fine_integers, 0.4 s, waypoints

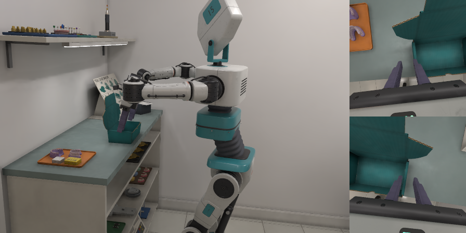R 572 -66 88, 25 7 -96, 26 -96 0, 36. L 504 171 88, 25 7 -97, 27 -96 0, 36. Base. Camera -290 1553 547, 33 -91 -24, -93 -35 4
57209,-6617,8786,-30518,-4078,-4100,3554,50404,17120,8790,-30511,-4153,-4027,3551,0,0,0

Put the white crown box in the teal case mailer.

55975,-9723,8770,-30740,-3293,-4067,3554,50498,14362,8868,-30670,-3343,-4047,3551,741,9,643
